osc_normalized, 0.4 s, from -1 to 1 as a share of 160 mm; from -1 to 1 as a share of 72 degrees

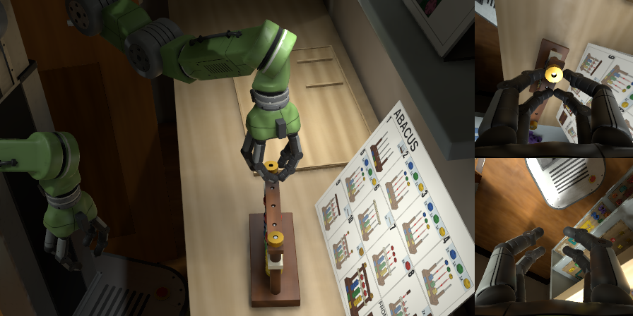R 168 -186 42, 0 0 -100, 46 89 0, 30, tips 18 -23 146, 18 23 147, -18 23 147, -18 -23 147. L 509 -8 180, 5 -7 -100, 82 58 0, 25, tips 19 20 146, 18 -21 147, -18 -8 146, -18 7 146. Base. Camera 721 -854 982, -24 71 -66, 96 29 -4

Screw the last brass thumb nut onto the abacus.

[0.000, 0.000, 0.000, 0.000, 0.000, 0.000, 0.52, 0.000, 0.000, 0.000, 0.000, 0.000, 0.000, 0.000, 0.000, 0.000, 0.000, 0.000, 0.000, 0.020, 0.032, 0.008, 0.004, 0.003, 0.274, 0.38, 0.000, 0.055, 0.002, 0.000, -0.041, 0.001, 0.000, -0.097, 0.001, 0.000, 0.101, 0.001, 0.000, 0.000, 0.000]
